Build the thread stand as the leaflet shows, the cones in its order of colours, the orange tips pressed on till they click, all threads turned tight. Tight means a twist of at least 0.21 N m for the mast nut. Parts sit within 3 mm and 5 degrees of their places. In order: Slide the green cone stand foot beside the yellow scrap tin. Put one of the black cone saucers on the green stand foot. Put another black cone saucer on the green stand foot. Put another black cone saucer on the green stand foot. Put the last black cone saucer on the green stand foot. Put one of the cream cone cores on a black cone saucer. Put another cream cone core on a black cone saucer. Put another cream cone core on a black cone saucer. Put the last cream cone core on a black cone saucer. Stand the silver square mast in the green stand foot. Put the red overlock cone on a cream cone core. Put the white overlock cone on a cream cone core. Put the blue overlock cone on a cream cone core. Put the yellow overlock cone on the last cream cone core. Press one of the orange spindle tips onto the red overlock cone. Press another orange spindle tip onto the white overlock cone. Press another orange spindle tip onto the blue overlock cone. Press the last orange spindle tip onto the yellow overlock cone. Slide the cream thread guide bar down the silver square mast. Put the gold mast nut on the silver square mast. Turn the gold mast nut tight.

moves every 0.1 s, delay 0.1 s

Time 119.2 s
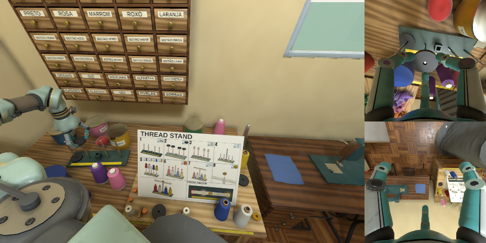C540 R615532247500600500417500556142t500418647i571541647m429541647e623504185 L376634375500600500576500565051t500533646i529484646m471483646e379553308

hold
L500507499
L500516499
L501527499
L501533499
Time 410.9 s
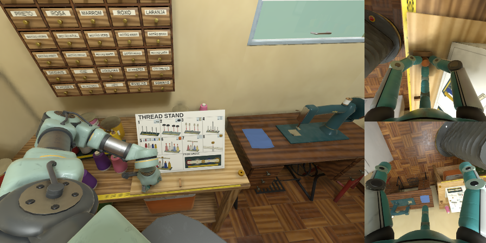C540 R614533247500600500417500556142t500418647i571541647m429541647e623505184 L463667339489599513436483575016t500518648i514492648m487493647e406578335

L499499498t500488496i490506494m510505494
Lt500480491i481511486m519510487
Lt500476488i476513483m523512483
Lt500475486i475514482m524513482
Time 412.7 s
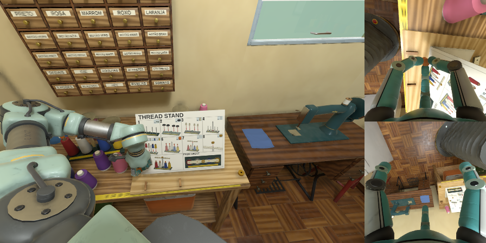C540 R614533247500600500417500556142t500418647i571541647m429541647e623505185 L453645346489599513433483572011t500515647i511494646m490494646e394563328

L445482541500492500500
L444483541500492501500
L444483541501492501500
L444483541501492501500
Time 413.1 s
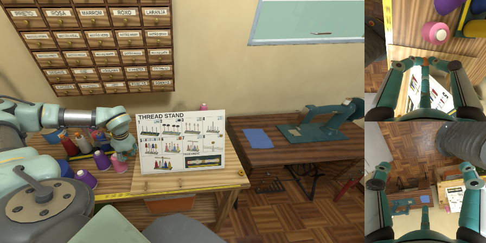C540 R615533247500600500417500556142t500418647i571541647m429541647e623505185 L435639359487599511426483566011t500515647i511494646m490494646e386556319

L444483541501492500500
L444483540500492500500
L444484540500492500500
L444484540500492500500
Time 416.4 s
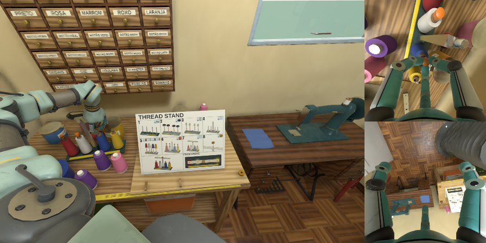C540 R615533247500600500417500556142t500418647i571541647m429541647e623505184 L391631393470595512418468547011t500515647i512494646m490494646e387556321

L501505499
hold
hold
hold
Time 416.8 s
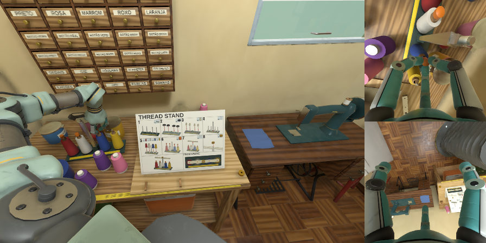C540 R614533247500600500417500556142t500418647i571541647m429541647e623505184 L391633393468594513418466547011t500515647i512494646m490494646e388557322

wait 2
L500500498t500478487i479515485m519512486
L500502498t500477486i478515483m521513485
L500504498
L501505498
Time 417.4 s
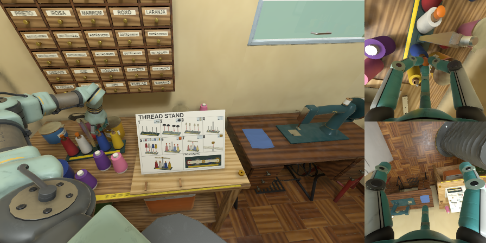C540 R615533247500600500417500556142t500418647i571541647m429541647e623505184 L391634393468594512418466547010t500515647i511494646m490494645e388557322

L501506498
L501505498t500476486i476517482m522514484
Lt500473483i473518479m525516480
Lt500471481i471519475m528517477
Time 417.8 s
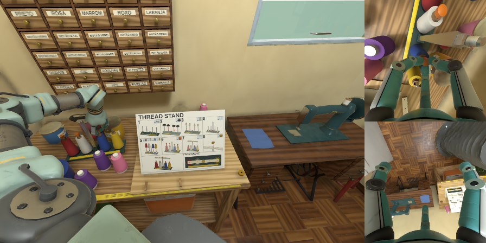C540 R615533247500600500417500556142t500418647i571541647m429541647e623505185 L391635393468594513418466546010t500515646i511494646m490495645e388558322

L500504498t500469479i470520473m529517475
hold
Lt500470480
Lt500478487i477515483m521513484
L500502498t500493497i493505496m507504496
L500500498t500501500i501500500m499500500
L500499498t500502500i502499500m498499500
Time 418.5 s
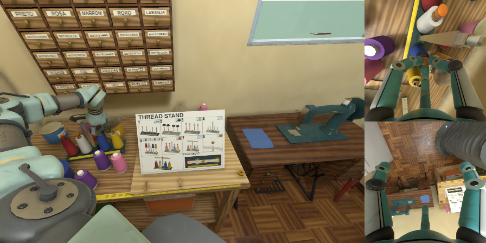C540 R615533247500600500417500556142t500418647i571541647m429541647e623505185 L391635393468594513418466546011t500516647i512494646m490495645e388558322

L500498498499501500500t500502500i503498500m498498500
L500492499499505500500t500503500i504497500m496497500
L501484499498510500500t500512499i511493500m487492500
L501474498497515500500t500513500m488493501
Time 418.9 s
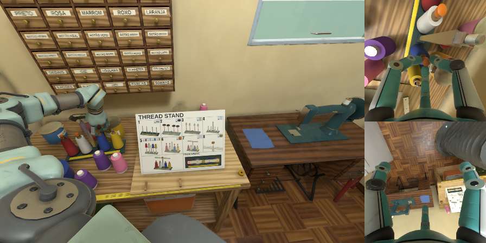C540 R615533247500600500417500556142t500418647i571541647m429541647e623505184 L392634393468594513420466549019t500519647i515491646m487492645e388558322

L502467497496519501500t500507500m491495501
L502464492495522501500
L502464488494523501500
L502468483494524501500t500499500
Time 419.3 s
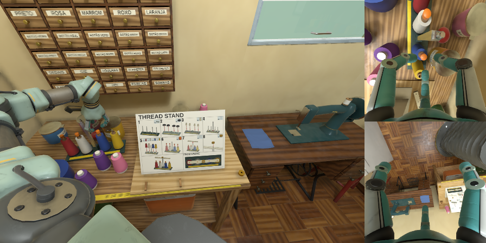C540 R615533247500600500417500556142t500418647i571541647m429541647e623505184 L392624392471594515432468567040t500529646i524486646m477486646e386555319

L501473479494524501500
L501477474494525501500
L501478469494524500500
L502478466494524500500
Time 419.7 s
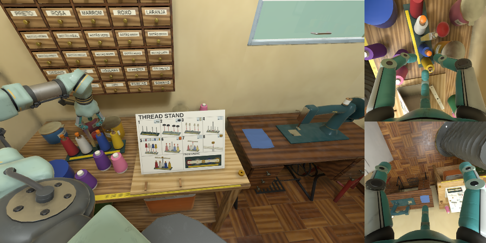C540 R615533247500600500417500556142t500418647i571541647m429541647e623505184 L393616385474595516454473584040t500528647i524486646m476486646e381550313

L502478465494524500500e486487472
L502479465494525501500
L501479466494525501500
L501480466494525501500
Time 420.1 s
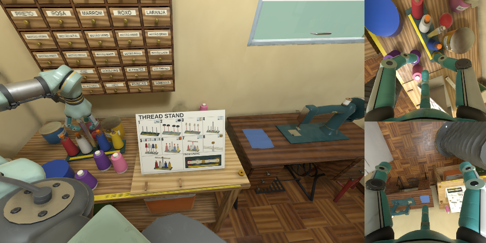C540 R615533247500600500417500556142t500418647i571541647m429541647e623505185 L393610375478596517479479595040t500528647i524486646m476486646e376545303

L501481466494524500500
L500482464494524500500
L499482463494524500500
L498483462494524501500
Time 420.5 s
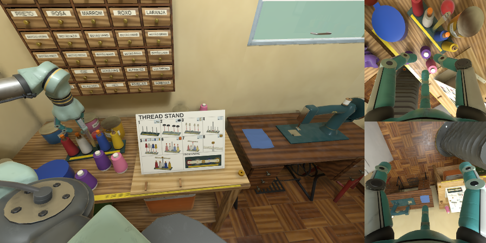C540 R615533247500600500417500556142t500418647i571541647m429541647e623505185 L394604364481597516506485599040t500528647i524486646m476486646e373540293

L498485462494524501500
L498486462494524500500
L498486463494524500500
L498486466495523500500e498488469
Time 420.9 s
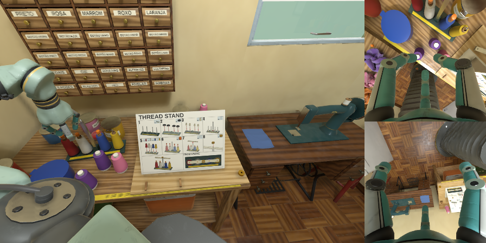C540 R615533247500600500417500556142t500418647i571541647m429541647e623505185 L393599352485598514533492594040t500528647i524486646m476486646e371534282

L499488469495520500500e499490473
L499490475496516500500e500493479
L499493481497512500500
L499495488
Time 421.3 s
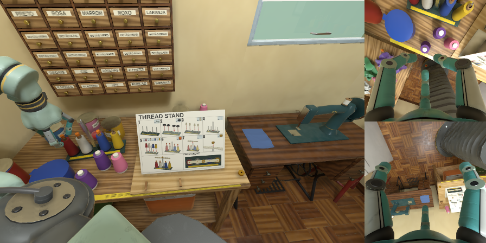C540 R615533247500600500417500556142t500418647i571541647m429541647e623505185 L393596343487598512553496585040t500528647i524486646m476486646e371530273

hold
hold
hold
hold
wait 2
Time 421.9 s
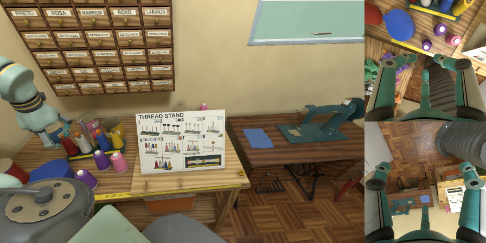C540 R615533247500600500417500556142t500418647i571541647m429541647e623505185 L393595341488599512557497582040t500528647i524486646m476486646e371529270

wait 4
L499499499 B501500501
B504498509
B510494522
B518490536
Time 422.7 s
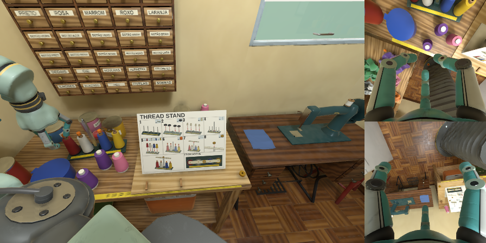C540 R615532247500600500417500556142t500418647i571541647m429541647e623505184 L393595341488599512557497582040t500528647i524486646m476486646e372529272

L504498500 B525487549
B530485560
B534483567
B536482572
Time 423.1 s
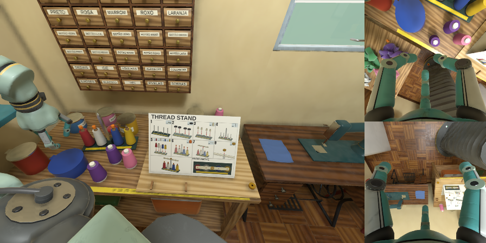C540 R615533247500600500417500556142t500418647i571541647m429541647e621505182 L393595341488599512557497582040t500528647i524486646m476486646e371529273

B537482574
B536483572
B533484566
B529486558
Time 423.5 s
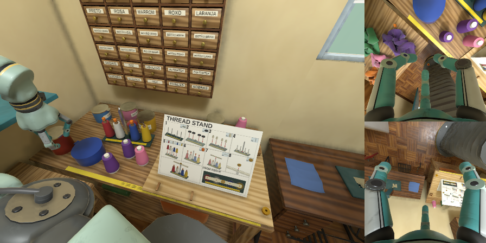C540 R615533248500600500417500556142t500418647i571541647m429541647e620505181 L392595341488599512557497582040t500528647i524486646m476486646e370529273

B524488548
B517491535
B509495520
hold
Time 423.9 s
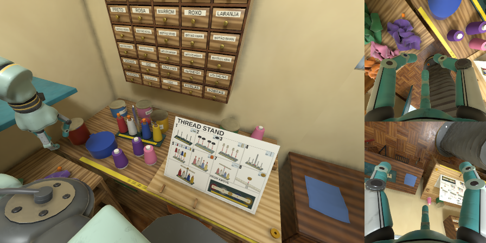C540 R614533247500600499417500556142t500418647i571541647m429541647e621505183 L392595340488599512557497582040t500528647i524486646m476486646e369529269

hold
hold
hold
hold
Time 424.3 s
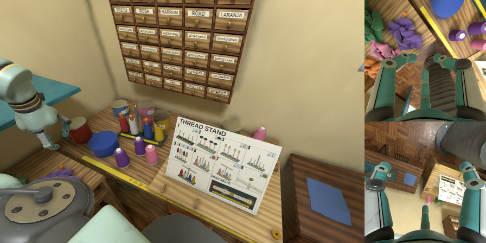C540 R615532247500600500417500556142t500418647i571541647m429541647e624505185 L392595341488599512557497582040t500528647i524486646m476486646e372529270

hold
hold
hold
hold
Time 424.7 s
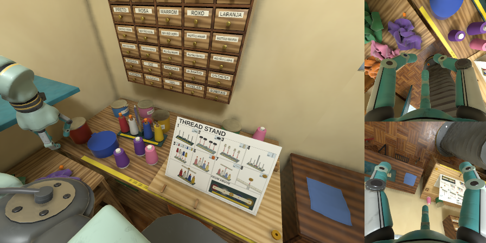C540 R615533247500600499417500556142t500418647i571541647m429541647e623505185 L392595341488599511557497582040t500528647i524486646m476486646e371529270

hold
hold
hold
hold
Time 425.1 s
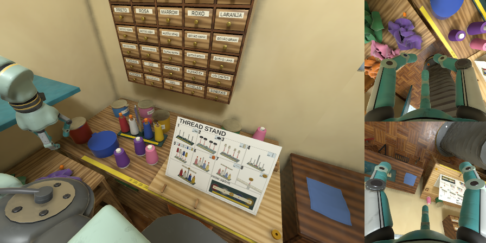C540 R615533247500600500417500556142t500418647i571541647m429541647e623505185 L393595341488599512557497582040t500528647i524486646m476486646e371529270

R500500499 L500500499
R500503498e500504500 L500503498e500504500
R499509497e500511500 L500509498e500511500
R500517497e500518500 L500516498e500518500
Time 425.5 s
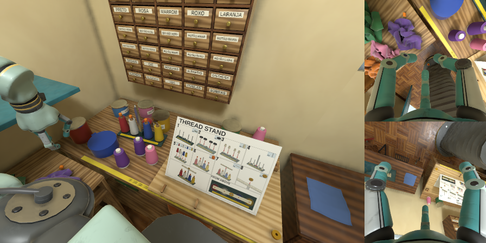C540 R615533247500600500417500556142t500418647i571541647m429541647e623505185 L392595341488599512557497582040t500528647i524486646m476486646e371529270

R500524498e501525500 L500524498e500524501
R500531499e502530500 L500530499e500528502
R500532499e502531501 L500531499e500530501
R500530499e501530501 L500529499e500530501
